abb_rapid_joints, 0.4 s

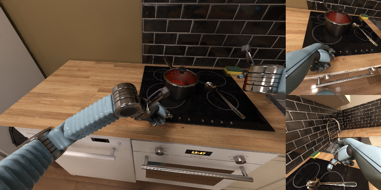R joints 91 85 -94 119 -152 84 -15, 604 -378 177, 75 17 -64, 26 -96 5, 54, tips 16 54 128, 26 125 128, 7 125 127, -9 63 71, -20 61 63. L joints 43 33 -38 128 45 -88 100, 424 -62 43, -38 -67 -64, -87 2 49, 0, tips 35 -119 85, 32 -167 127, 6 -62 69, -9 -58 63, -21 -58 57. Torso joints 396. Camera 129 9 446, 75 8 -66, 11 -99 0
T_ROB_R: MoveAbsJ [90.6,84.7,-93.7,119.0,-151.8,84.1,-15.4], vmax, fine, tool0;
T_ROB_R: g_MoveTo 54.2;
T_ROB_R: Set_thumb [16.3,54.0,127.7];
T_ROB_R: Set_index [25.8,124.6,127.5];
T_ROB_R: Set_middle [6.6,124.7,127.2];
T_ROB_R: Set_ring [-9.1,63.1,71.3];
T_ROB_R: Set_little [-20.5,60.9,63.0];
T_ROB_L: MoveAbsJ [43.4,32.8,-37.7,128.1,45.1,-88.4,99.5], vmax, fine, tool0;
T_ROB_L: g_MoveTo 0.0;
T_ROB_L: Set_thumb [34.6,-118.7,85.5];
T_ROB_L: Set_index [31.8,-166.5,127.2];
T_ROB_L: Set_middle [5.9,-62.3,68.9];
T_ROB_L: Set_ring [-9.2,-58.5,63.1];
T_ROB_L: Set_little [-21.2,-57.6,56.9];
Set_torso [396.2];

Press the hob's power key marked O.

T_ROB_R: MoveAbsJ [90.5,84.6,-93.7,118.9,-151.8,84.1,-15.4], vmax, fine, tool0;
T_ROB_R: Set_thumb [16.4,53.4,127.5];
T_ROB_R: Set_index [26.0,124.8,127.7];
T_ROB_R: Set_middle [6.5,124.1,127.1];
T_ROB_R: Set_ring [-9.2,63.1,71.4];
T_ROB_R: Set_little [-19.9,61.0,62.9];
T_ROB_L: MoveAbsJ [42.6,32.8,-38.3,127.7,44.3,-87.6,99.1], vmax, fine, tool0;
T_ROB_L: Set_thumb [34.7,-118.6,85.5];
T_ROB_L: Set_index [31.3,-167.2,127.3];
T_ROB_L: Set_middle [5.9,-62.3,68.8];
T_ROB_L: Set_ring [-9.5,-57.9,63.5];
T_ROB_L: Set_little [-20.6,-57.5,56.9];
